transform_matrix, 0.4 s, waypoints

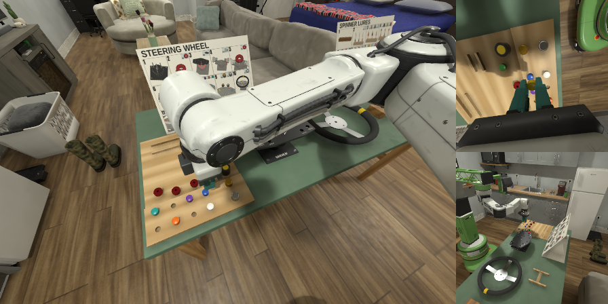R 705 142 90, 0 0 -100, -100 0 0, 17. Base. Camera 512 166 442, 58 -24 -78, -39 -92 0
matrix: 0.003 -1.000 0.000 0.705 -1.000 -0.003 0.005 0.142 -0.005 0.000 -1.000 0.090; gripper: 0.017
base: 0.000 0.000 0.000

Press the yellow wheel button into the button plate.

matrix: 0.003 -1.000 0.001 0.787 -1.000 -0.003 0.001 0.018 -0.001 -0.001 -1.000 0.135; gripper: 0.008
